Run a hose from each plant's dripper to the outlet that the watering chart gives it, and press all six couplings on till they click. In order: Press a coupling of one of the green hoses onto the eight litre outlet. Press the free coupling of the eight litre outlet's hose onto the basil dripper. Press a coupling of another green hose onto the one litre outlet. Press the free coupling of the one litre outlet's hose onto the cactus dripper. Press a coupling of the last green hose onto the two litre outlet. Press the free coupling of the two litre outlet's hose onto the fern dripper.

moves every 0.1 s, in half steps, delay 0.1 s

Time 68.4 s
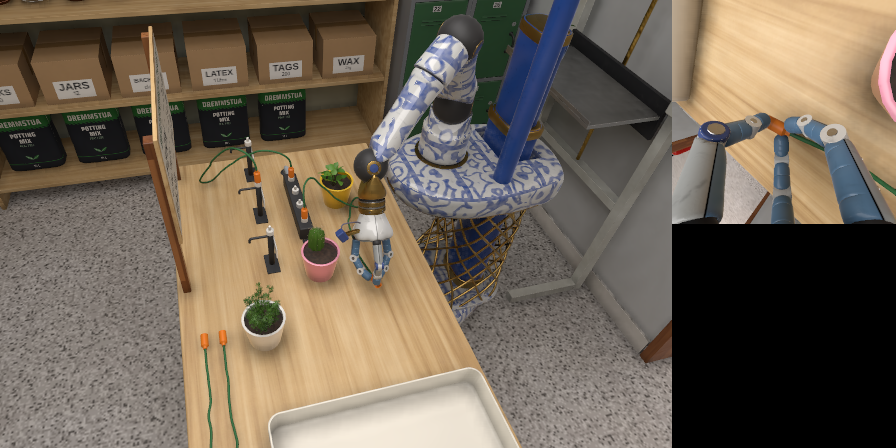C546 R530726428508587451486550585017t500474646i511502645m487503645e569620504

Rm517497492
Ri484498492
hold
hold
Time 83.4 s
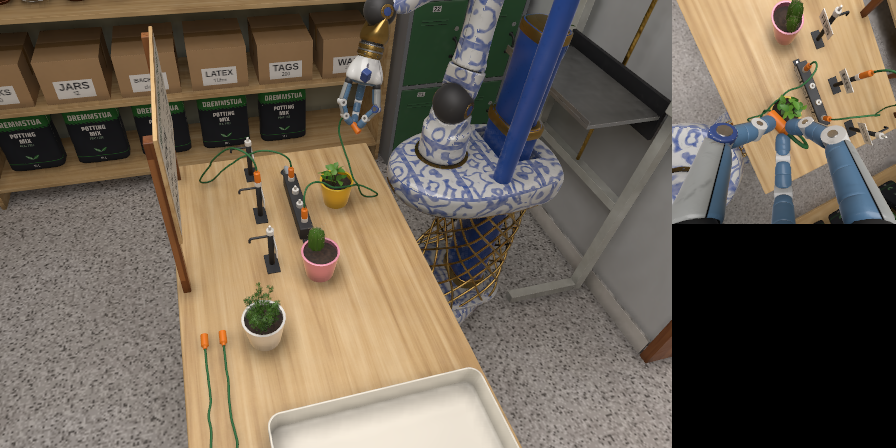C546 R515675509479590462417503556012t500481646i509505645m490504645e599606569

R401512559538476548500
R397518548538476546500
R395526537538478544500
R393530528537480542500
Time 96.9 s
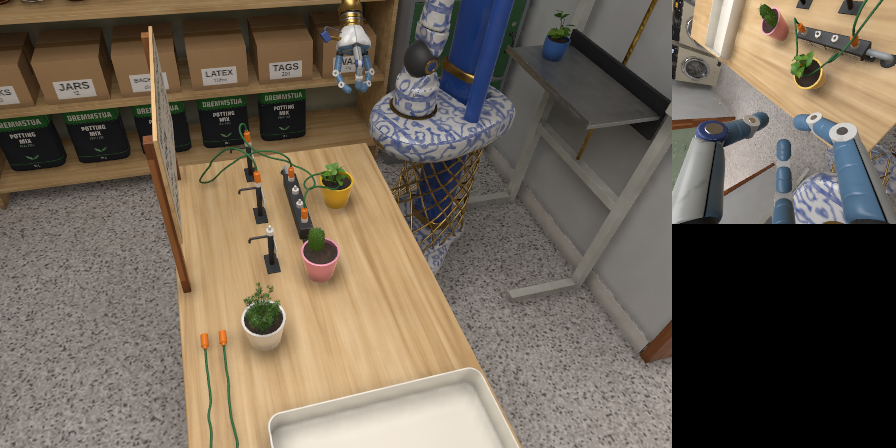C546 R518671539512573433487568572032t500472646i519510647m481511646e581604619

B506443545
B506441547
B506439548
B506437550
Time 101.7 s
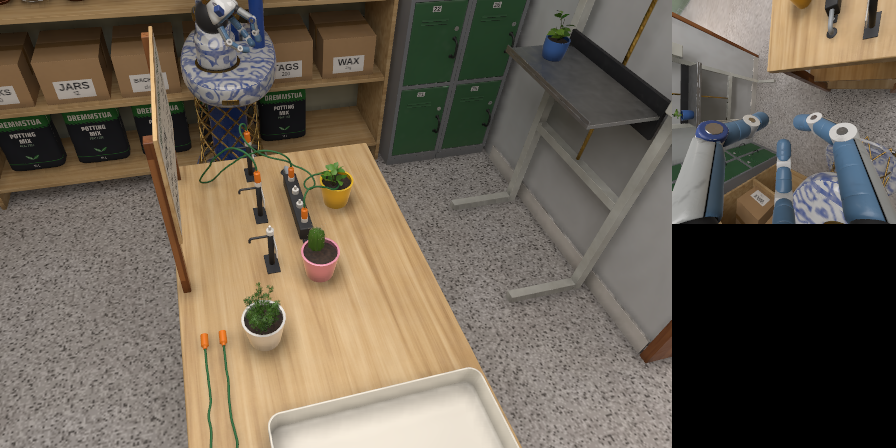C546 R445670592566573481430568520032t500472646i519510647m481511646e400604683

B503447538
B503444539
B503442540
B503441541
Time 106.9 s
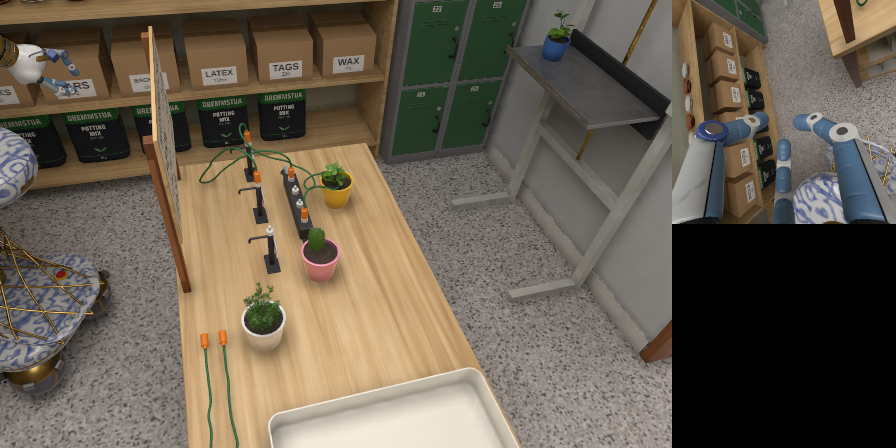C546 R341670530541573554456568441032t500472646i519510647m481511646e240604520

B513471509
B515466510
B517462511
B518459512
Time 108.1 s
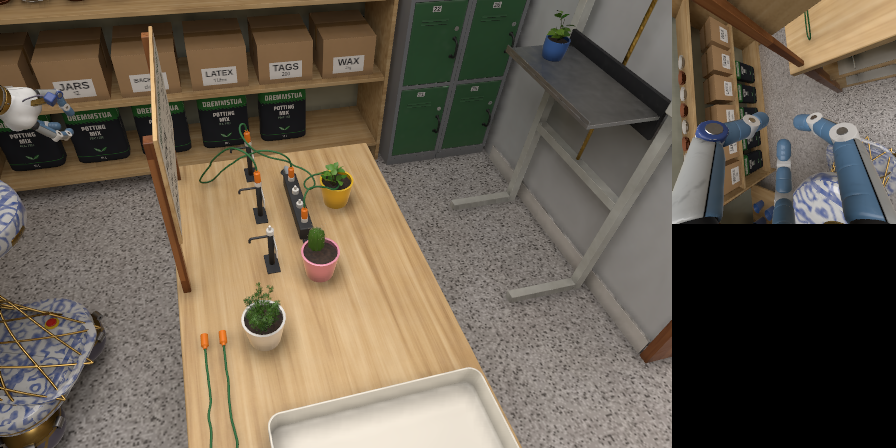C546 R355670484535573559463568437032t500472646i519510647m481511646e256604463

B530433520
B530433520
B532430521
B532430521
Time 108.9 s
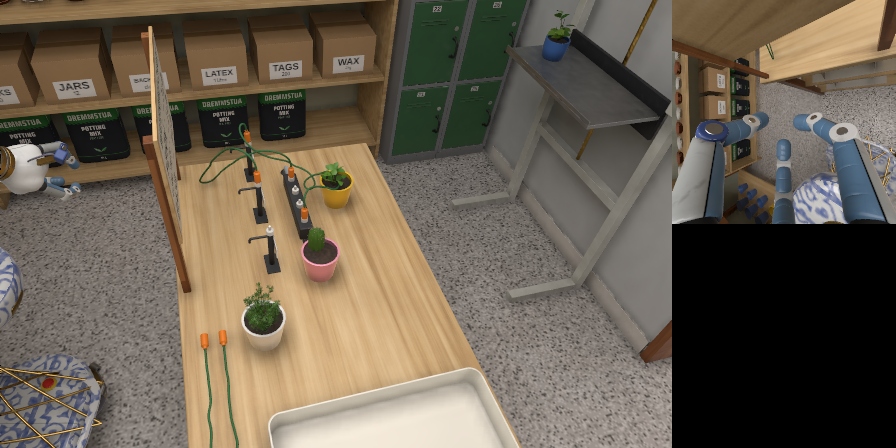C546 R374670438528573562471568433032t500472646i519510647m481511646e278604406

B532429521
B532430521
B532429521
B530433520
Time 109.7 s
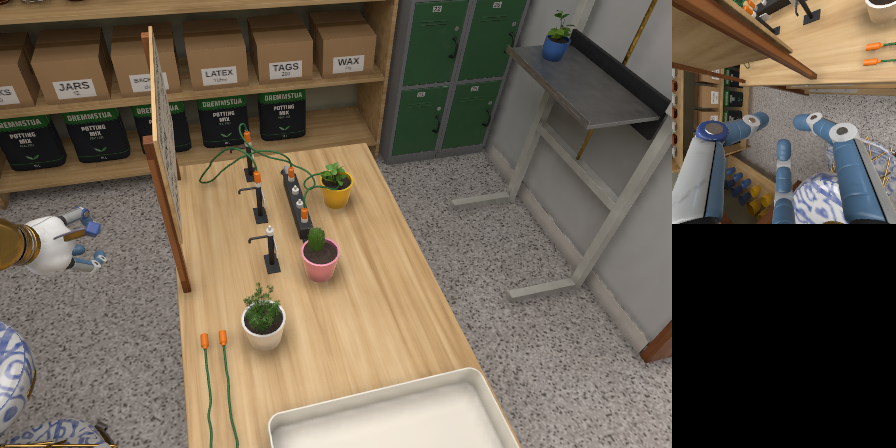C546 R399671394520573565479568430032t500472646i519510647m481511646e308604351

B526442517
B525445517
B523449516
B521451515
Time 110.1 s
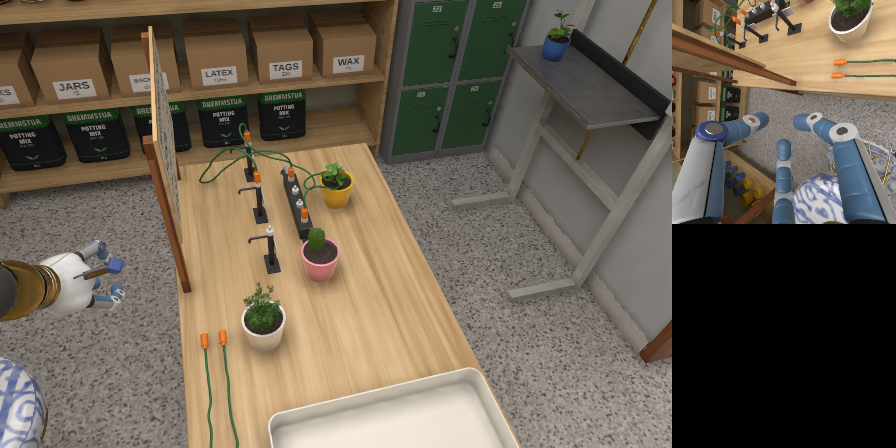C546 R412671377516573566483568429032t500472646i519510647m481511646e322604329

B519456513
B518459512
B517463511
B515467510
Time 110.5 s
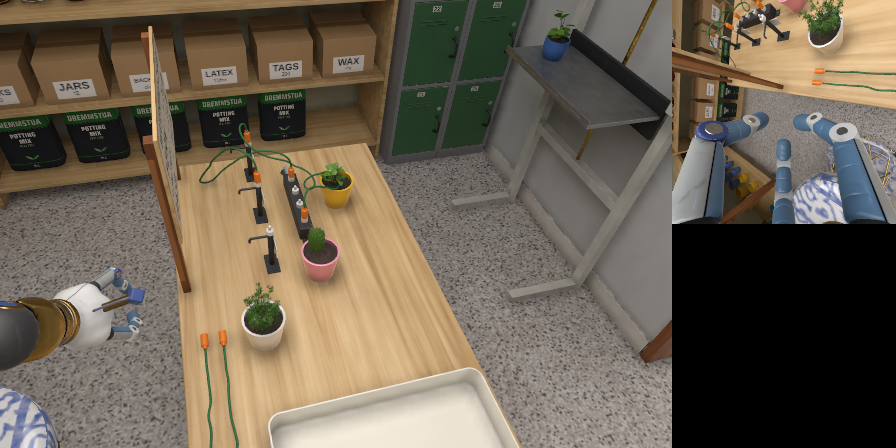C546 R421670364514573567486568428032t500472646i519510647m481511646e334604312

B513470509
B511475507
B509479506
B507484505
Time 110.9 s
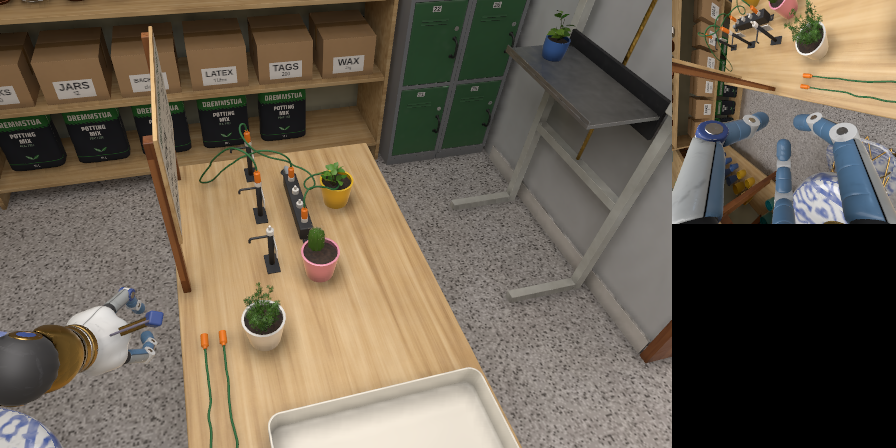C546 R429670355512573567487568428032t500472646i519510647m481511646e343604301

B505488504
B503493502
hold
hold
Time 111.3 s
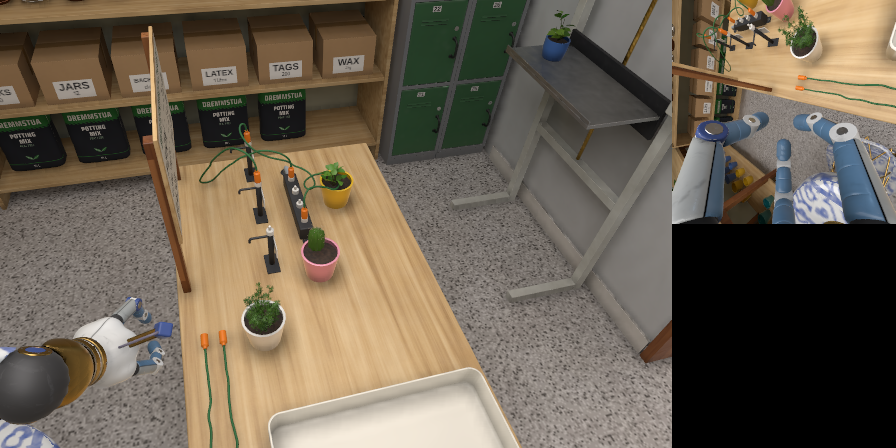C546 R432671351511573567488568428032t500472646i519510647m481511646e346604297

hold
hold
hold
R502498502502504502500
R509494508507512505500
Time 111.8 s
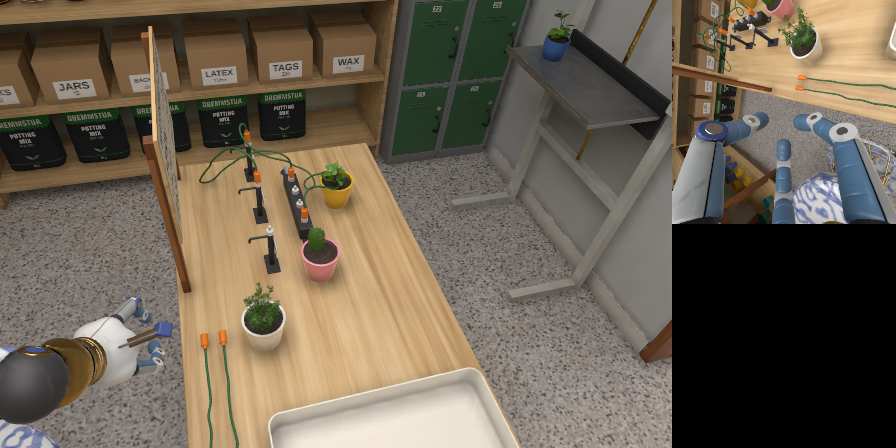C546 R432670352511573567488568428032t500472646i519510647m481511646e346604297

R515490515514524511500
R525486521523538519500
R532480524531552528500
R540476524540562536500
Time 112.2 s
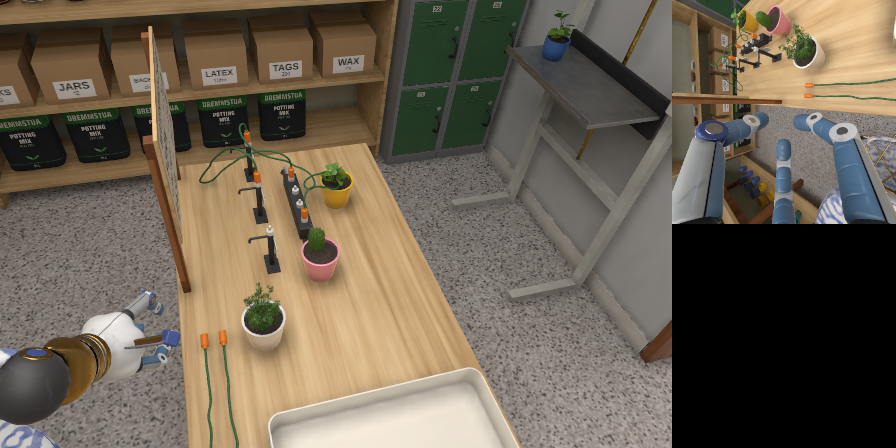C546 R436668355518566573466574442032t500472646i519510647m481511646e347604297

R549472520548572546500
R557472511557582556500
R564476498565590563500
R568482483574596573500
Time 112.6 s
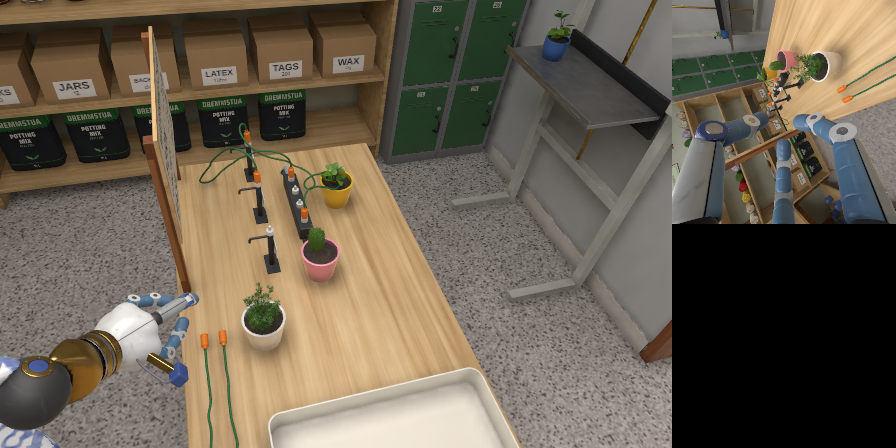C546 R447662359539549578423564498032t500472646i519510647m481511646e347604297

R568492466582602581500e497500493
R565508449592606585500e496500491
R555526433599608588500
R544542429603608589500
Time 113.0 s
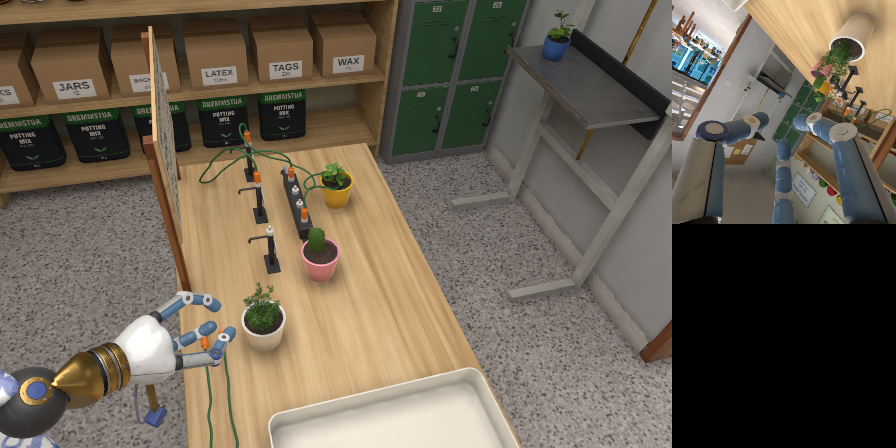C546 R461661351568536564433492574031t500472646i518510647m481511646e346604296

R532552437604604587500
R517560454597596580500
R503564474590588574500
R489564492583582569500
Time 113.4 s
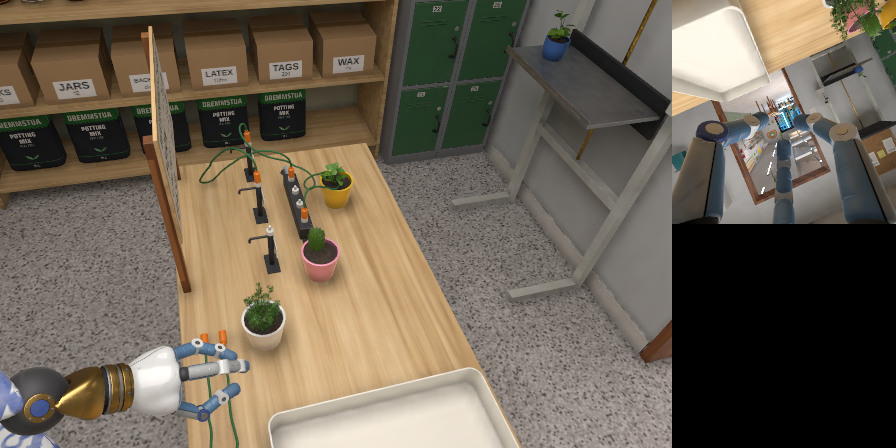C546 R468673339581545538517420558031t500472646i518510647m481511646e348604296

R478564506577576566500
R468564516571568564500
R459560525564562561500
R453556532558558558500
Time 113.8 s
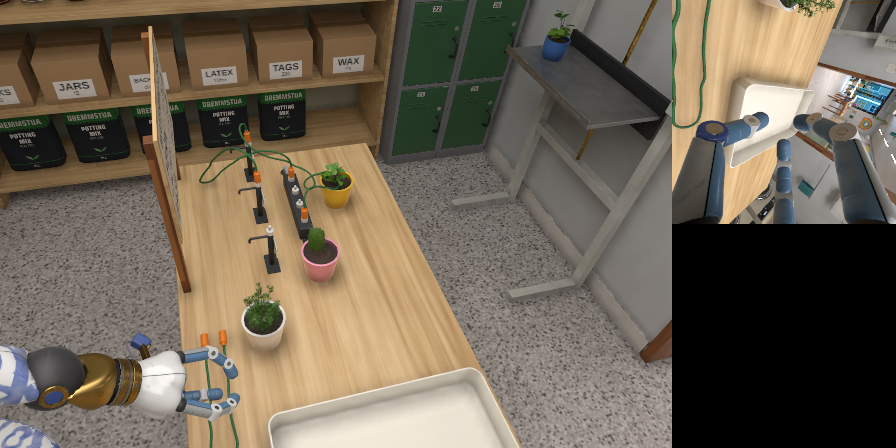C546 R462687340571564528569429489031t500472646i518510647m481511646e353604297

R452548536549552552500
R456538538542542545500
R459528535533534539500
R466520528525526531500
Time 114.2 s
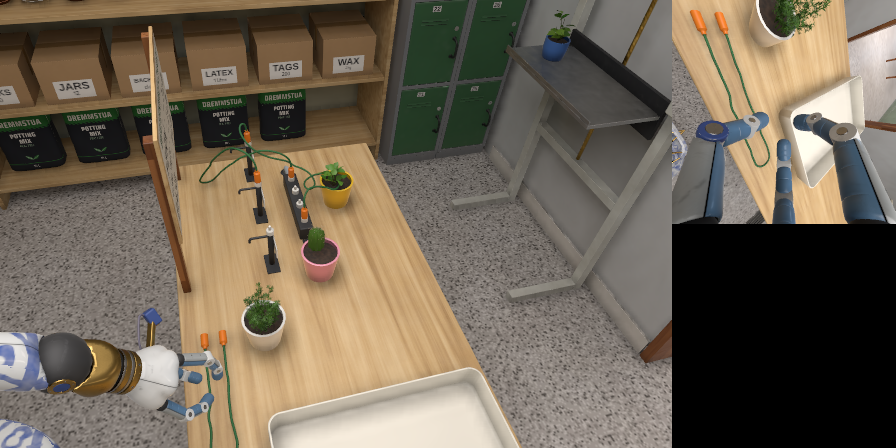C546 R452697348556578530576468443031t500472646i518510647m481511646e356604298

R478512520516518521500
R488506512510510512500
hold
hold
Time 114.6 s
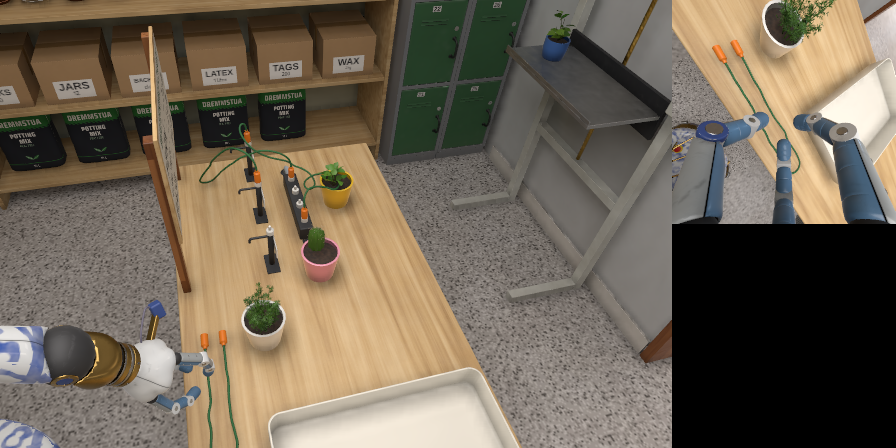C546 R448699352548581532572485432031t500472646i518510647m481511646e357604299

R500502500
R499508506504500503500
R495514513507504505500
R496518522510508510500
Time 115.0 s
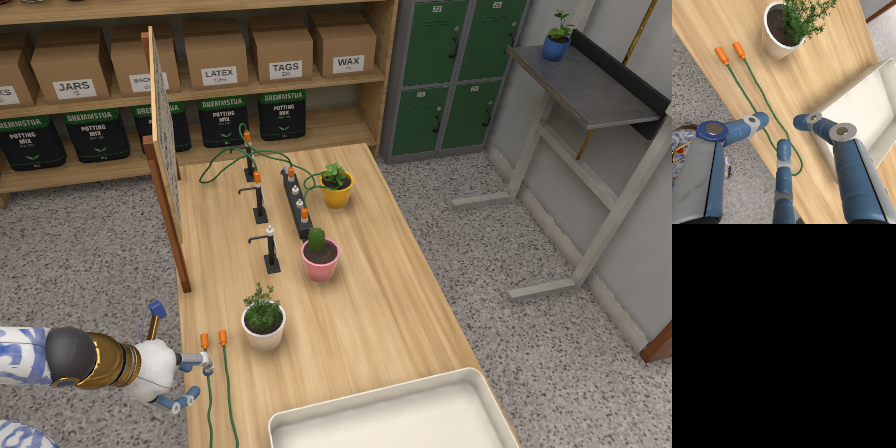C546 R447701352547581534572487432031t500472646i518510647m481511646e358604299

R493520527515510515500
R492524531521514520500
R492526531526518525500
R491526535529520532500
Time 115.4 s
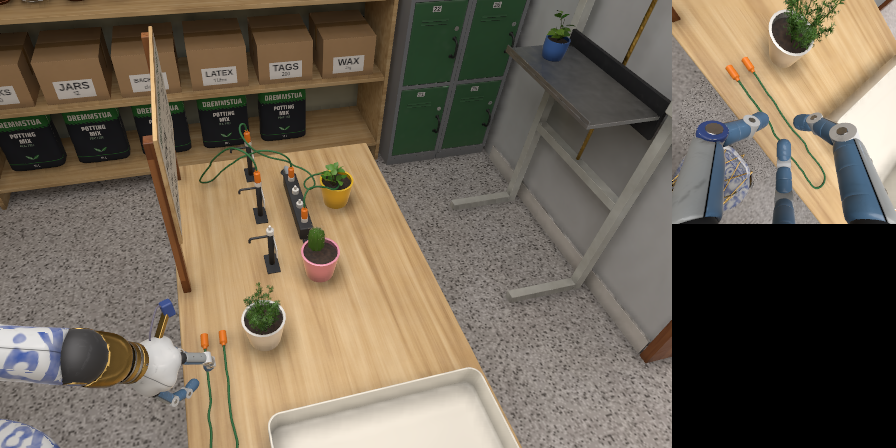C546 R446706358541582540566504425031t500472646i518510647m481511646e363604302

R491524537532522537500
R491522539533524541500
R491520539531524541500
R491522539529524542500
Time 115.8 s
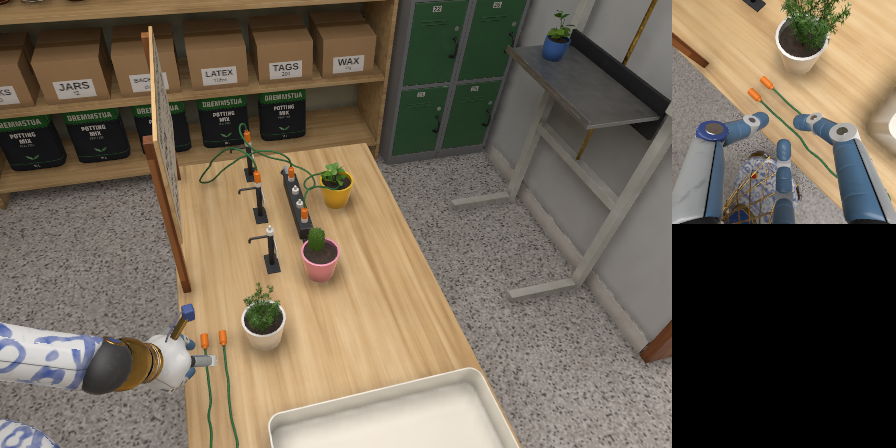C546 R443711366526581552547537420031t500472646i518510647m481511646e371605307

R489526537527522542500e554516514
R492530531525520539500e557518513
R495532526522518537500
R497532524518516532500
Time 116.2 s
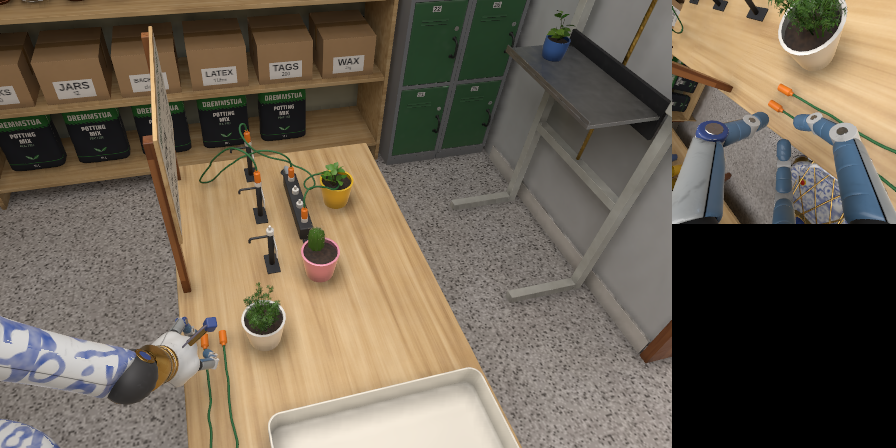C546 R441717374512576564520561423031t500472646i518510647m481511646e382608311

R498530520515512527500
R499526516510508520500
R500524512507506516500
R500518510504504509500
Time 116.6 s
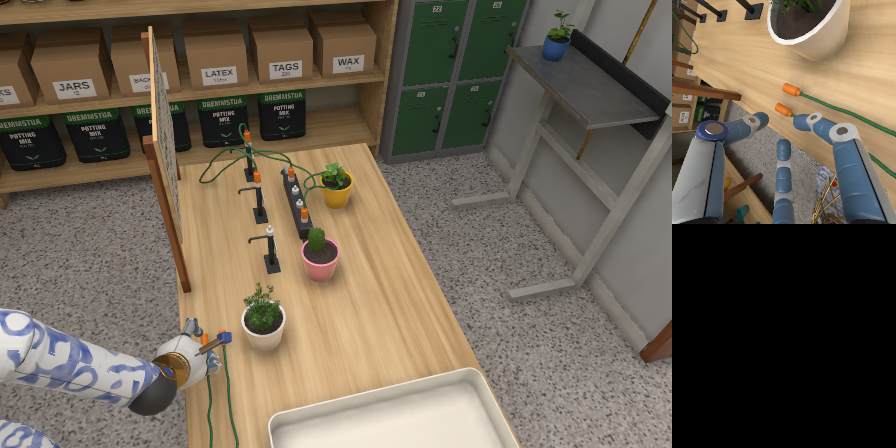C546 R441723378503572570502570428031t500472646i518510647m481511646e392613314

R499514506503502505500
R499506504502502502500
hold
R500500500
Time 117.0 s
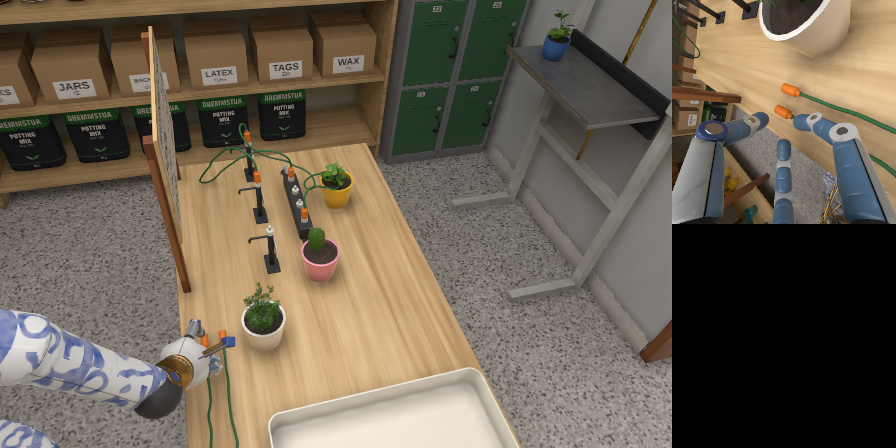C546 R441725380502570571498571430031t500472646i518510647m481511646e395615315

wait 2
R500506512
R499514524
R498524530
R499528528
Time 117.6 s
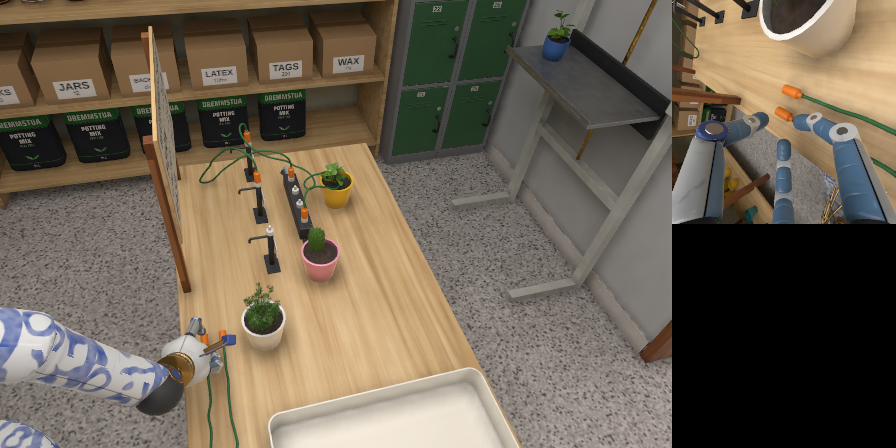C546 R440727382502570571498571430031t500472646i518510647m481511646e396616317

R500528522498502500500
R499526516
R500520510
R501516504
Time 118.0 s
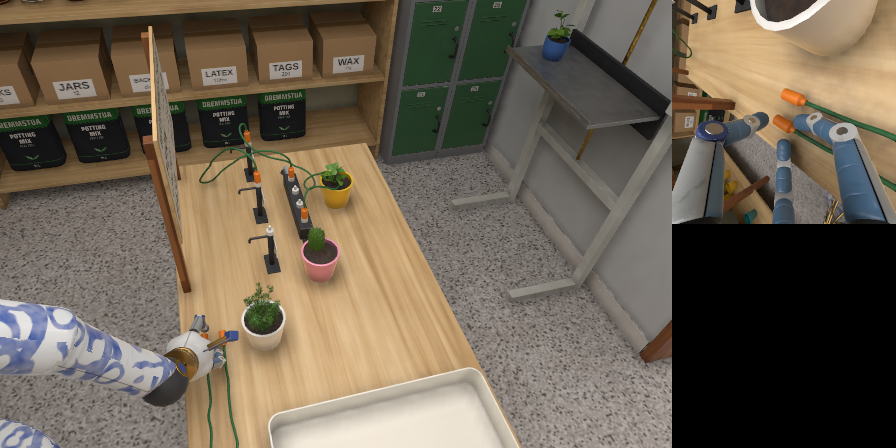C546 R440732387502571570497570429031t500472646i518510647m481511646e400620320

hold
Rm501501501
R500502500i500504501m501502502
Ri500505501m501504502
Rt500509501i490498501m510498501
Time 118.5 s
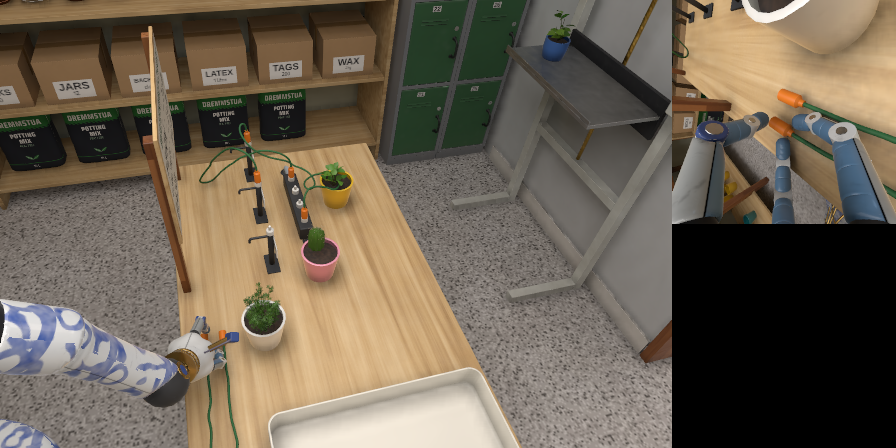C546 R440734388503571570497571429029t500472646i518509646m482509646e402621321

Rt500509500i485495495m515494494
Ri487495495m514495494
Ri492499497m510498496
Ri494502499m506500498
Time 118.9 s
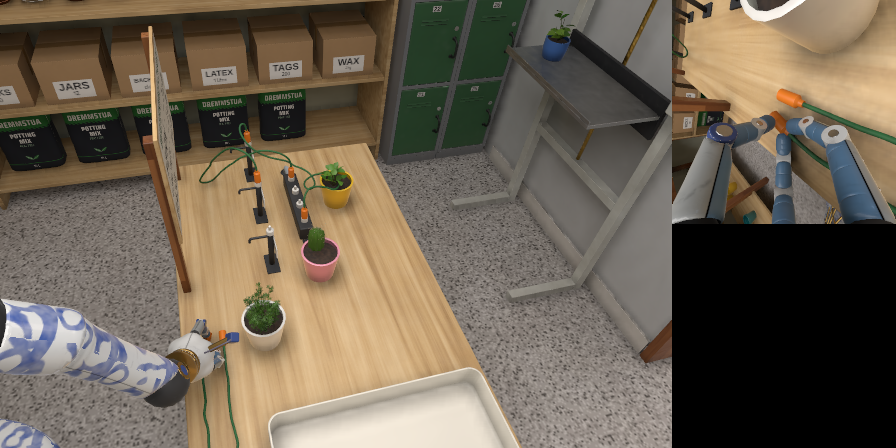C546 R440735388503571570497570429012t500480647i511505645m490505645e402621321

Ri494503499m506500499
Ri493501498
Rm505498498
hold
